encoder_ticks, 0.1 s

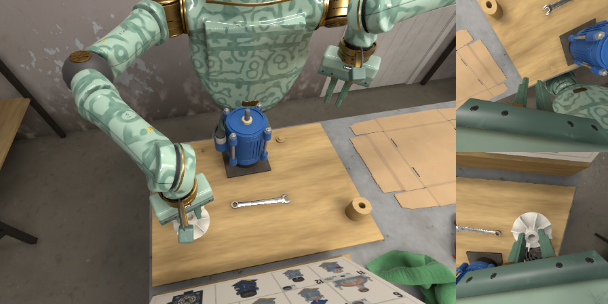R joints 103 30 -96 75 -119 104 -12, 593 -195 955, 1 0 -100, 41 -91 0, 26. L joints 137 47 -108 131 -94 98 -164, 356 175 1063, 0 -1 -100, -53 -85 0, 16. Torso joints 286. Base. Camera 800 -112 1483, -59 2 -81, 7 100 -2
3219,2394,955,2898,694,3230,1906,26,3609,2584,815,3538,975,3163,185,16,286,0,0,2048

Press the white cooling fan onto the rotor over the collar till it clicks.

3280,2419,951,3027,717,3272,1815,0,3609,2583,815,3538,975,3163,186,16,286,0,0,2048
